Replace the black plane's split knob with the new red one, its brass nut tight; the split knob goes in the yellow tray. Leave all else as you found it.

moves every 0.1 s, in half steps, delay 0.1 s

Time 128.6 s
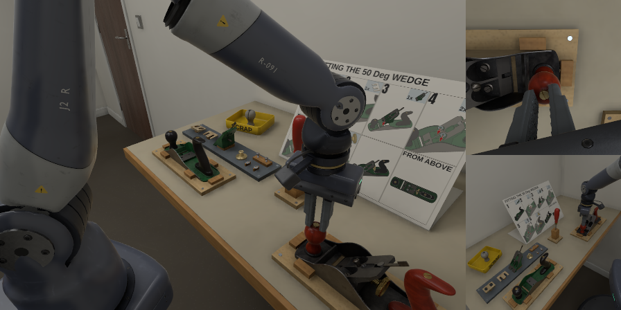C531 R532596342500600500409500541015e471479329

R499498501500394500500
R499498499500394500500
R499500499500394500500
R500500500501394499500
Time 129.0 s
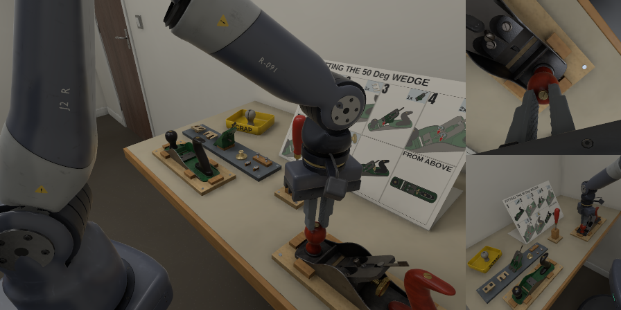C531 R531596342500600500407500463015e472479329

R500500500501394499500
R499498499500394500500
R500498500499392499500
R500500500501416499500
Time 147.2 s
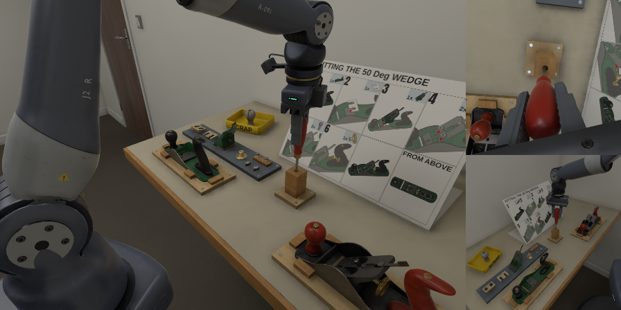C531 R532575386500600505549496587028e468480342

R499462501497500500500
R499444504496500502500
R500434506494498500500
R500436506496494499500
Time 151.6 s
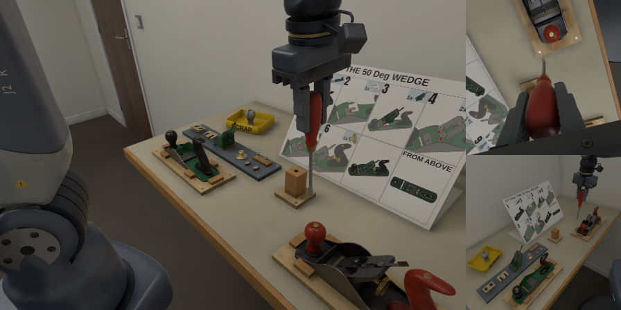C531 R529552352508600504420508440028e447471324

R499500480497462497500
R498498482497464497500
R498498482497464497500
R498500482497462497500
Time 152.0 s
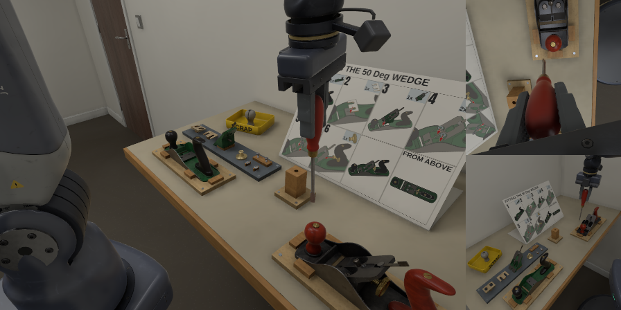C531 R528552348509600504441508420028e445471323

R498500484497464497500
R498500487497464497500
R498500487497462497500
R498502487497462497500
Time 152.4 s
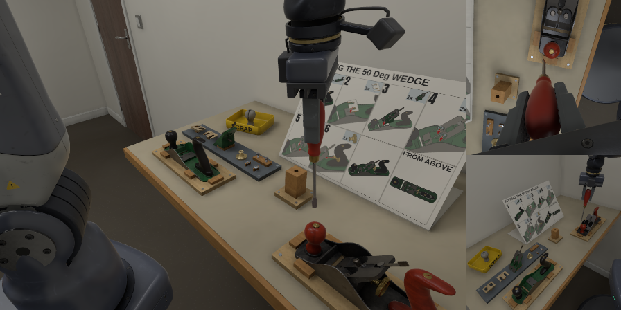C531 R528552345509599504466507406028e444471323

R498502487496464499500
R499506483496466499500
R499512480496470499500
R498512484499476499500
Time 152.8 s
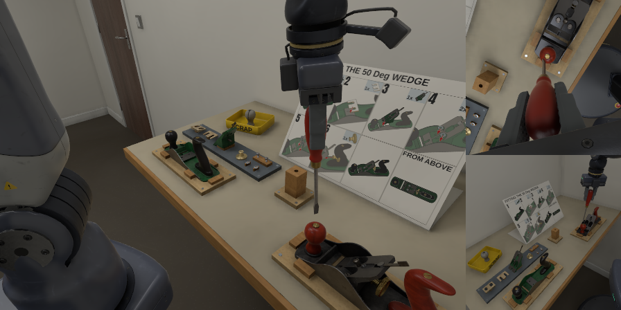C531 R528554342509600504491504401028e444471322

R500508494499484499500
R499504499
R499502501500498500500
hold
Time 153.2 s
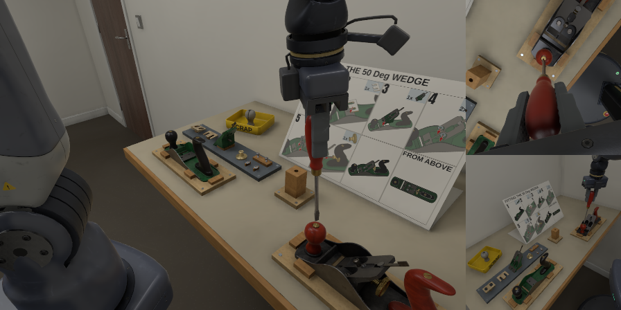C531 R528555341510599504498504400028e444471322

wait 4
R500500500
hold
hold
hold
R499500501
R500504503
R500508503
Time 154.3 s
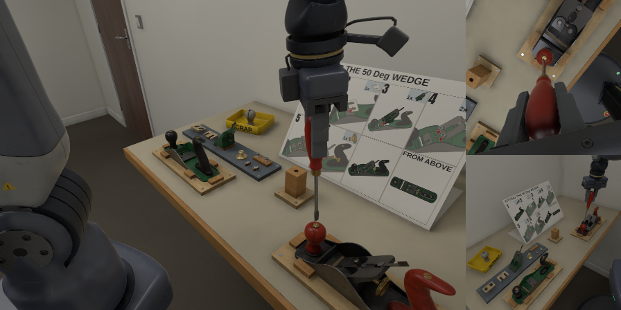C531 R528555341509599504498504400028e444471322

R499510504
R499508504
R500506503
hold
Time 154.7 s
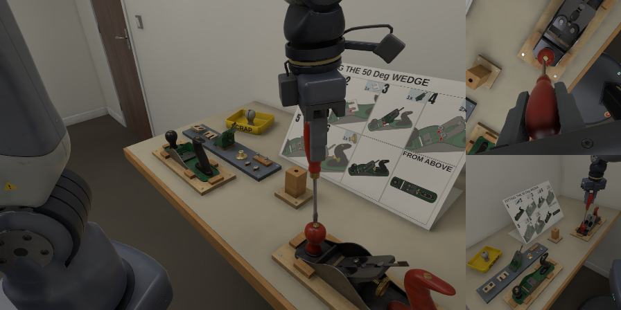C531 R528558342509599504498504400028e445471322

R500502500
R500502500
R500502500
R500502500
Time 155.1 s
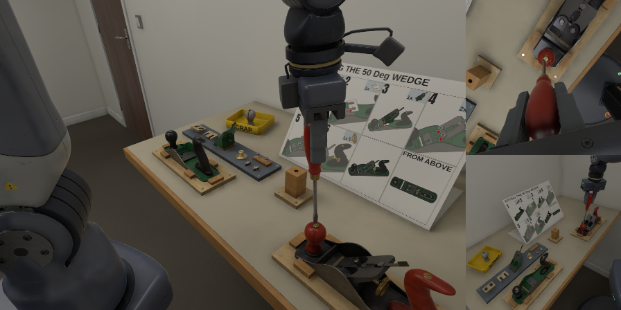C531 R528558342509599504498504400028e445471322

R499504499
R500500500
hold
hold
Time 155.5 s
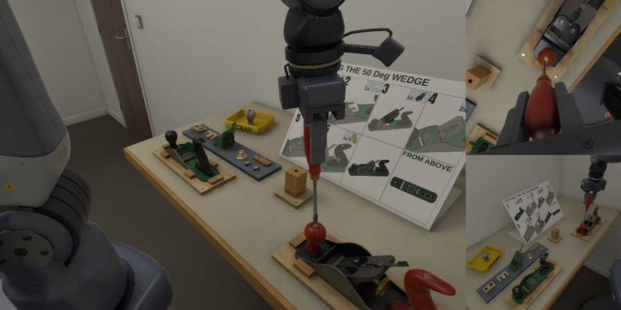C531 R528558342509599504498504400028e445471322

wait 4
R499500499
hold
hold
R500500497
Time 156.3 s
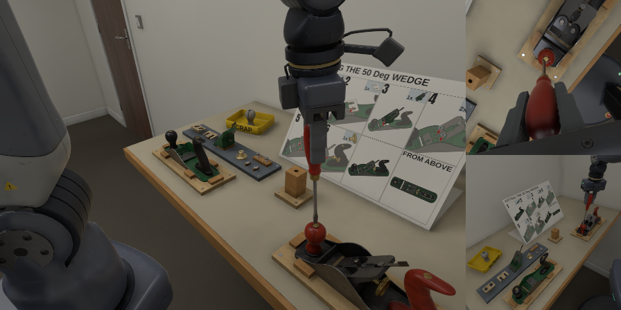C531 R528558342510599504498504400028e445471322

hold
R498500496
R498500496
R500500494
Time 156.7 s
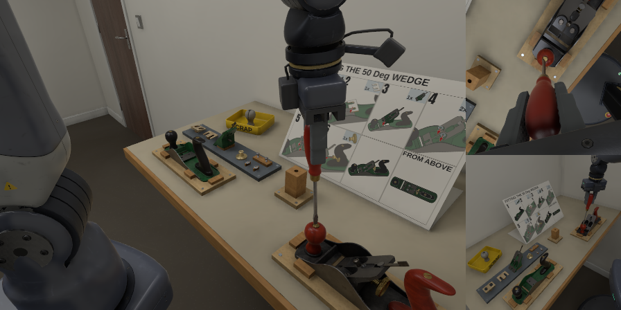C531 R527558341510599504498504400028e445471322

hold
hold
R500500497
R500502497500514500500
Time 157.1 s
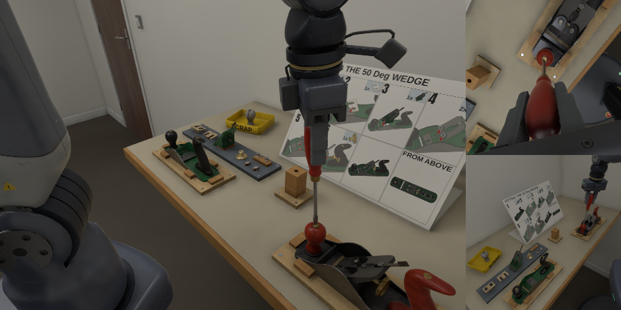C531 R528558341509599505498505400028e445471322

R499502501500530500500
R499502501501536501500
R500502500503536503500
R501502499503536503500
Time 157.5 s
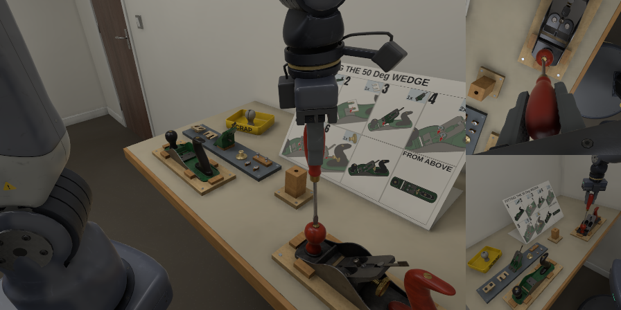C531 R528558341510599504474507404028e444471322

R500502500503536503500
R500502500503536503500
R500502500503536503500
R500502500503536503500
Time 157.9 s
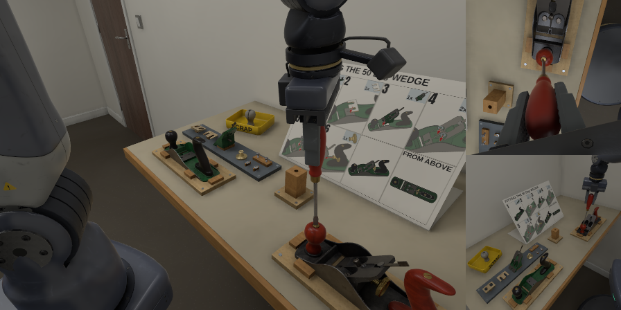C531 R528558341510599504449508414028e445471322

R501500501503532503500
R509500503499516504500
R514500505496498510500
R517500508495490514500
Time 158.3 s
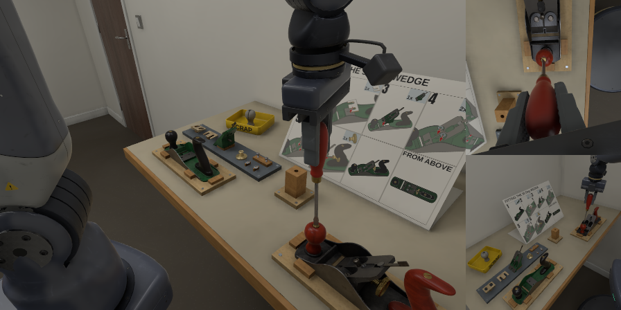C531 R529559341506600502439505421028e449472323

R517502508495490511500
R510502504497492506500
hold
R500502500
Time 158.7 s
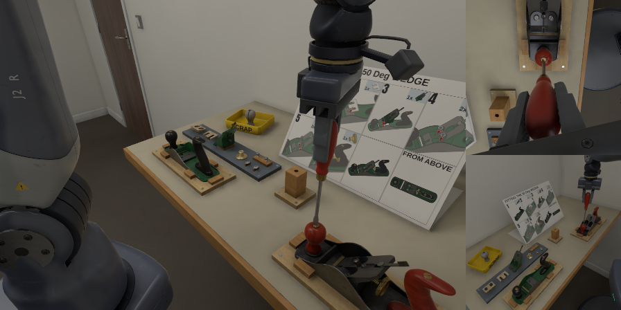C531 R532559342499600500443500418028e454473325

hold
hold
R499504499
R499504499501506499500
R499504499500538500500
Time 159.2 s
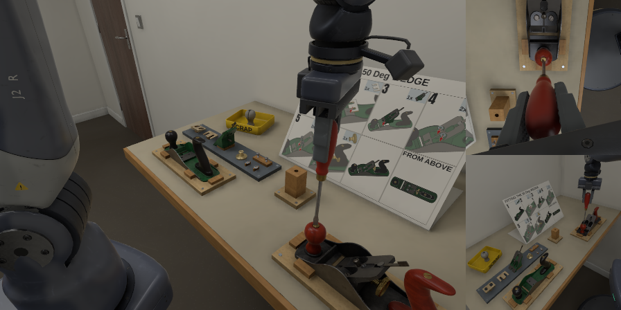C531 R531559342500600500441500419028e454473325

R500506500500574500500
R500506500500592500500
R499504499500596500500
R499504499500592500500
